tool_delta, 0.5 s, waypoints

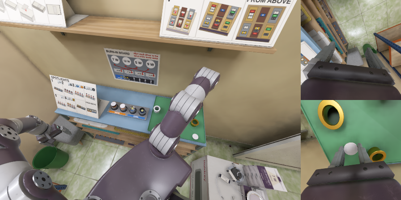R 341 754 460, 0 100 0, -98 0 19, 41. L -570 686 211, 0 100 0, -74 0 -67, 94. Base. Head -42 53. Camera 816, 0 80 60, 100 0 0

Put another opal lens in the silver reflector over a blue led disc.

R514604463499500500494 L500500500500500500500 B500500500 E501500
